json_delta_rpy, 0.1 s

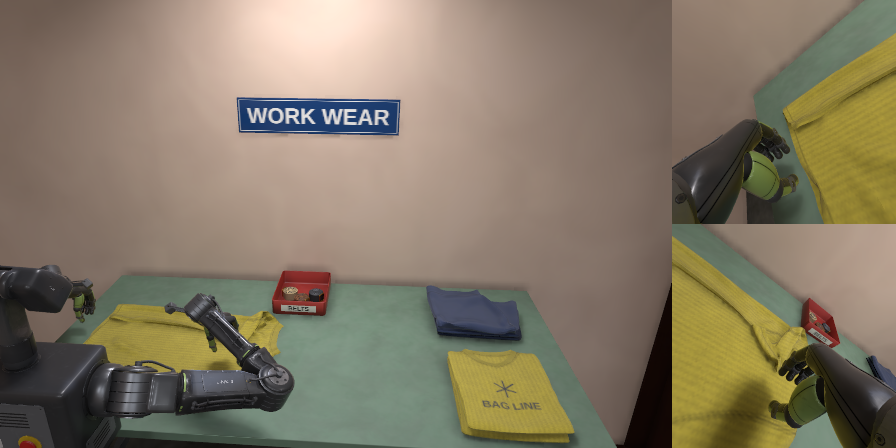R 459 -261 103, 5 0 -100, 99 -13 5, 39, tips 15 20 124, 21 74 126, 4 74 125, -13 74 121, -27 76 109. L 585 230 94, 0 0 -100, -100 -1 0, 32, tips 15 -23 124, 21 -70 126, 4 -70 126, -13 -71 121, -27 -73 109. Base. Camera -754 -708 994, 92 7 -37, 8 -100 0

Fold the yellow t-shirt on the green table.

{"right": {"position": {"x": 0.4, "y": 0.0, "z": -0.2}}, "left": {"position": {"x": 0.4, "y": 0.0, "z": -0.3}}, "base": {"forward": -27.4, "left": 0.4, "turn_left": 0.0}}
